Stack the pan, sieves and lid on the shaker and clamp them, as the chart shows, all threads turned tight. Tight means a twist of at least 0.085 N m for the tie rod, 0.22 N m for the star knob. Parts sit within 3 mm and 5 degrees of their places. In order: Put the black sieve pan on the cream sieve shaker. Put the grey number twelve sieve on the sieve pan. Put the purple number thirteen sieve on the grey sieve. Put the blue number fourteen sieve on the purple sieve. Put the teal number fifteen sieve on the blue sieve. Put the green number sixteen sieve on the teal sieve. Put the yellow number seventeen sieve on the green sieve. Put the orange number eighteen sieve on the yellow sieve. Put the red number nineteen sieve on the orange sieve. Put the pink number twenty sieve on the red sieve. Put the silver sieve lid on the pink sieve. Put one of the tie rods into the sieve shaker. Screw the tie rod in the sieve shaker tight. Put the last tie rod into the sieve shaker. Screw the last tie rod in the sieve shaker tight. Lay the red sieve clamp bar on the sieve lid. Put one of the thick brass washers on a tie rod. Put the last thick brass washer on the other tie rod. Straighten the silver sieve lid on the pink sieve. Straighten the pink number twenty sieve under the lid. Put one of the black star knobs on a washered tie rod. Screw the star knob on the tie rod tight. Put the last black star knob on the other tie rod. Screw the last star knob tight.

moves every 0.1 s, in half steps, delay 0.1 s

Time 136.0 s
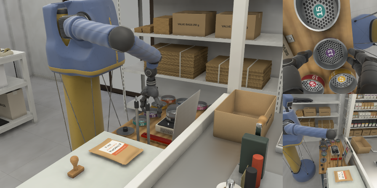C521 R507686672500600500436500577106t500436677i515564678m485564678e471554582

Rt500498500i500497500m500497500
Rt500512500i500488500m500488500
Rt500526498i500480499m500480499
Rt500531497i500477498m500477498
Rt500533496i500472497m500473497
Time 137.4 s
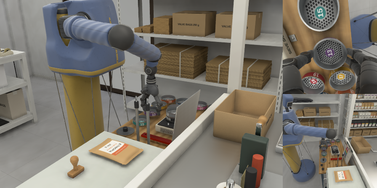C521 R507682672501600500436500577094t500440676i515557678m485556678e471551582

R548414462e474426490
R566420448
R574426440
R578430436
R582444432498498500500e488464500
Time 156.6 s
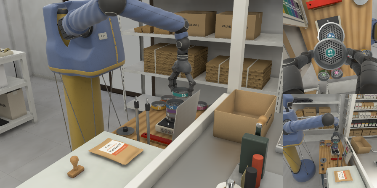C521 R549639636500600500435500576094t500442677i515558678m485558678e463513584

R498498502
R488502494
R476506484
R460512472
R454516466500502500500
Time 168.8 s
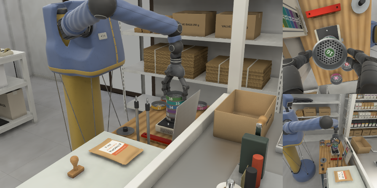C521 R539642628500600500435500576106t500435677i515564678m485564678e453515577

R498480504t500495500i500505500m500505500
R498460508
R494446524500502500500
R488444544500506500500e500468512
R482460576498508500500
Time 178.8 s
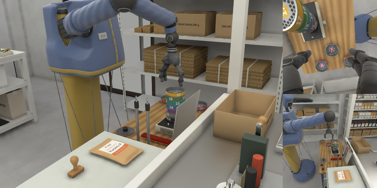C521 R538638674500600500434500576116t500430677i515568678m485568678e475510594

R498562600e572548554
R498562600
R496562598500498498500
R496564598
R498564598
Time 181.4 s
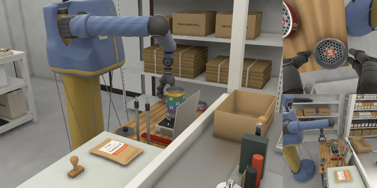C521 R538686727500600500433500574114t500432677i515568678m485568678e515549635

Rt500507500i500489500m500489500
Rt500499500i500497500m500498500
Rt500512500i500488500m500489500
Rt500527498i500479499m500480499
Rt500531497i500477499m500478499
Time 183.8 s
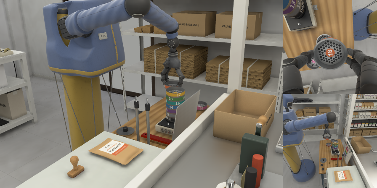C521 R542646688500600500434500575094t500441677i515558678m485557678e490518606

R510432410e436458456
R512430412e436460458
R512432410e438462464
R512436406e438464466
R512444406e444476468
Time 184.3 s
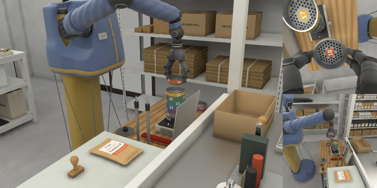C521 R545628662500600500434500575094t500441677i515558678m485557678e472506594

R512460404500502500500e450486470
R510478408
R510488428
R506494454
R502496482
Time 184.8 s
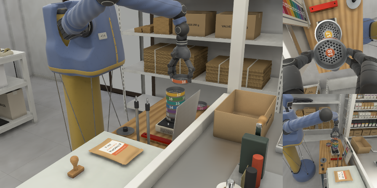C521 R548620638500600501435499576094t500441677i515558678m485557678e459502586

hold
R500496504498500500500
hold
R498498502
R488502494
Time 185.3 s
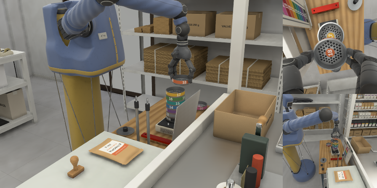C521 R549620636500600500435500576094t500441677i515558678m485557678e458502585

R476506482
R462510470
R456514464e458508474
R466520474e470512480
R482522488
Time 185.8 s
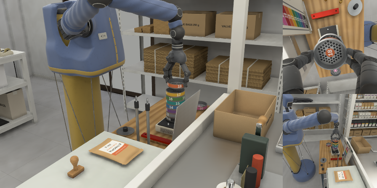C521 R540624629501600500435500576094t500441677i515558678m485557678e450503580

R494522498
R500520502t500523498i500480499m500481499
R500512504t500508500i500493500m500494500
Rt500499500i500501500m500501500
Rt500498500i500502500m500502500
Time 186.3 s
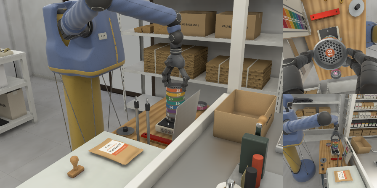C521 R539629628501600500435501576096t500440676i515559678m485558678e449507579

Rt500498500i500503500m500503500
Rt500497500i500504500m500504500
Rt500496500i500504500m500504500
Ri500502500
Rt500499500
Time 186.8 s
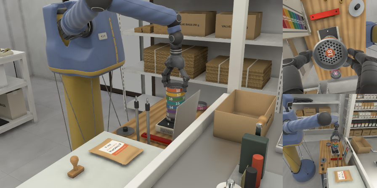C521 R539629628500600500435500576106t500435676i515564678m485563678e450507578

hold
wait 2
R500482504t500495500i500505500m500505500
R502464506
R510452518
R522452532
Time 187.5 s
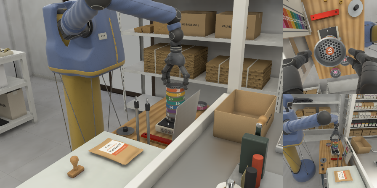C521 R540625628500600500435500576114t500431676i515568678m485567678e449505579

R536478556e550486534
R548512574e572504540
R546546582e578528536
R532568578
R520580574
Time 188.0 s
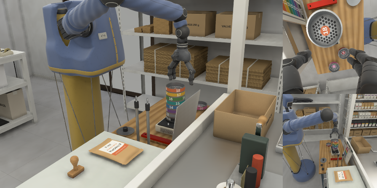C521 R550627645500600500435500576116t500430676i515568678m485568678e463504588

R512584574500498498500
R504586576e560558528
R498584576e556554530
R492584576
R486584574
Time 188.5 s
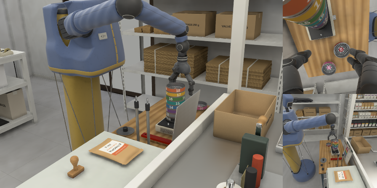C521 R552653667500600499434500575116t500430676i515568678m485568678e484521598

R478584570
R476580564
R480566550500498500500
R484550536e522538516
R490534522e512526508
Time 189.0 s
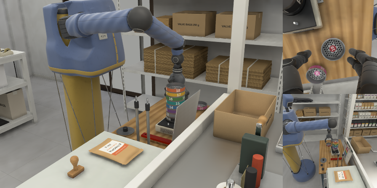C521 R547672681499600499434500575116t500430676i515568678m485568678e492535603

R494524514e504522500
R496526506e502524498
R498530504e504524500
R500520504
hold
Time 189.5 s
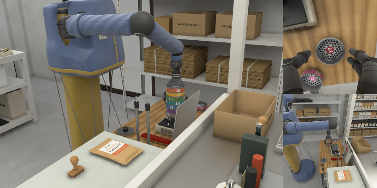C521 R546680683500600500434500575116t500430676i515568678m485568678e495541605

hold
hold
hold
R498508502
R498520500
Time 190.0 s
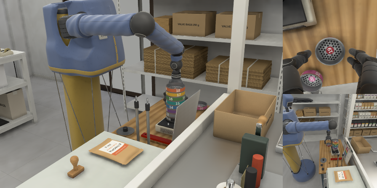C521 R546681684500600500434500575116t500430676i515568678m485568678e495541605

R500526502
R500522502
R500512502
hold
hold
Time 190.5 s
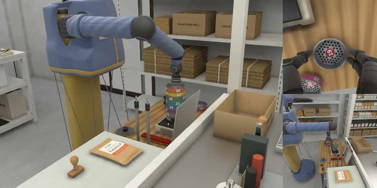C521 R546686683500600500434500575116t500430676i515568678m485568678e496546606

R498498502t500512500i500491500m500491500
Rt500515500i500488500m500488500
Ri500488500m500488500
Rt500495500i500501500m500501500
Rt500506501i500493501m500492501
Rt500520499i500483500m500482500
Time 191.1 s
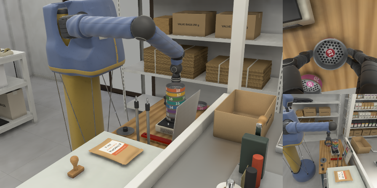C521 R546686683500600500434500575100t500438677i515560678m485561678e496546605

R500498502t500532497i500475499m500475499
hold
Rt500534495i500473497m500472497
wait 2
Rm500472497
hold
R500488502
R500472502
R500446498
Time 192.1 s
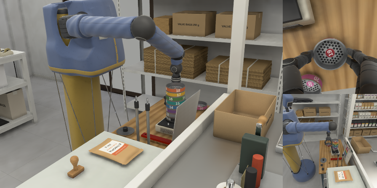C521 R546686683500600500434500575094t500441677i515557678m485558678e496545605

R500416494e482442488
R500396482e472426482
R502392466e460426472
R502392456e454428470
R504392452e452430472
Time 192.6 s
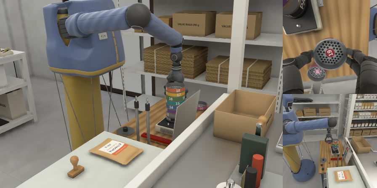C521 R546664679500600500434500575094t500441677i515557678m485558678e489529601

R504392452500502500500e448430474
R504392454e448432478
R502392454e450436482
R504390454e450438484
R504400448e450446486
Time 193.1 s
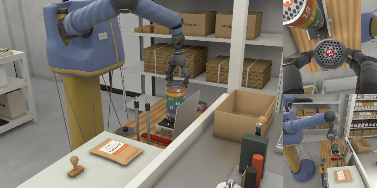C521 R547635665501600500434500575094t500441677i515557678m485558678e475509594

R504412438e450456484
R504436426e450450490
R506460412498502502500e454450494
R504480416e464474490
R504490440e476494486
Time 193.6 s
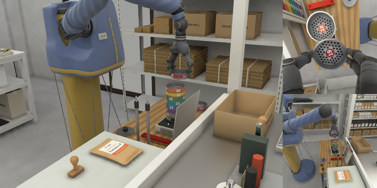C521 R548615645500600500434500576094t500441677i515557678m485558678e460495591

R502496466e488502490
Re496502496
hold
hold
hold
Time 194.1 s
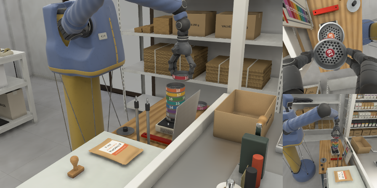C521 R549614636500600500435500576094t500441677i515557678m485558678e457493589

R488502492
R474506480
R460510470
R454514466
R464520476e468514474
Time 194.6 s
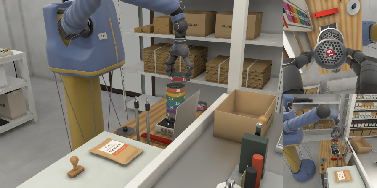C521 R544616632500600499435500576094t500441677i515557678m485558678e452495585

R482522488e488514486
R494522498500500500500e500516492
R500522502t500525498i500480499m500479499
R500512502t500508500i500493500m500493500
Rt500499500i500501500m500501500
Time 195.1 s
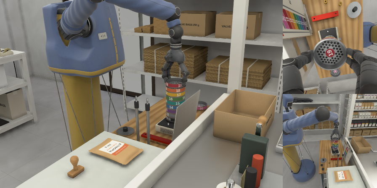C521 R539623628500600500435500576094t500441677i515557678m485558678e448498582

Rt500498500i500502500m500502500
Rt500498500i500503500m500503500
R500500504t500497500i500504500m500504500
Rt500496500i500504500m500504500
Rt500497500m500502500
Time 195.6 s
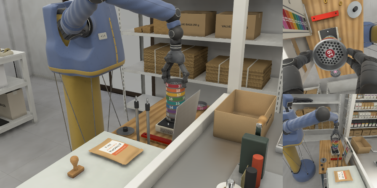C521 R539623628500600500435500576101t500437677i515561678m485561678e448498581

Rt500499500
hold
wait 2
R500478504t500495500i500505500m500505500
R502460508
R510450520
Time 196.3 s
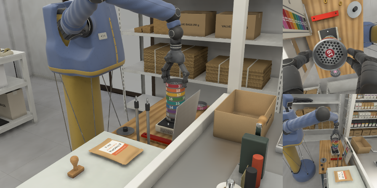C521 R539622628500600500435500576108t500434677i515564678m485564678e448498582

R522456538
R542482562e554492536
R556518580e578506544
R560550582
R554568578
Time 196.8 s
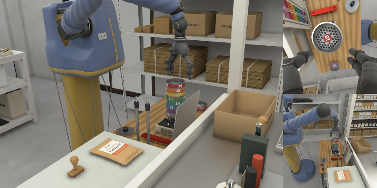C521 R547616640500600500435500576115t500430677i515568678m485568678e458494590

R550576576
R548576574e580554540
R550576576e580554546
R550578576e578560548
R550578576e574562550
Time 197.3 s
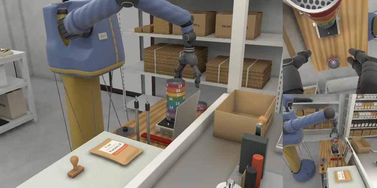C521 R562636660499600500435500576115t500430677i515568678m485568678e482507602

R550578574500498498500
R550578574
R550578574
R550578572
R548576570e556564566
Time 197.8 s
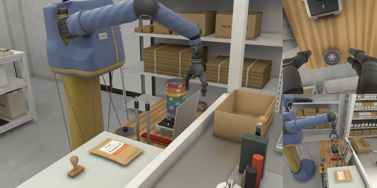C521 R576658680499600500434499575115t500430677i515568678m485568678e502524618

R538566558e546554560
R528550542
R516534524
R508524512
R502526506
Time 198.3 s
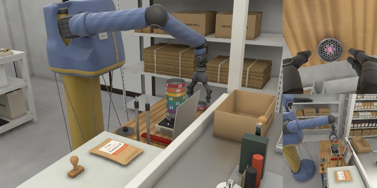C521 R586675694499600500434500575115t500430677i515568678m485568678e513536632

R500530504
R500520504
hold
R500498502
hold
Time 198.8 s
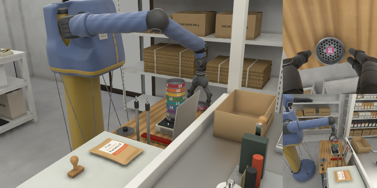C521 R587681694500600500434500575115t500430677i515568678m485568678e514541633

hold
hold
R498510502
R498520502
R498524502
R500522502
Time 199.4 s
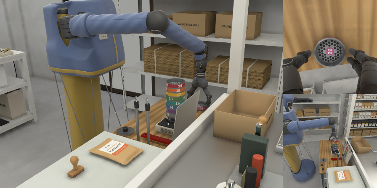C521 R586684694500600500434500575115t500430677i515568678m485568678e514543633

R500514502
hold
hold
Rt500507500i500497500m500497500
Rt500515500i500489500m500489500
Rm500489500
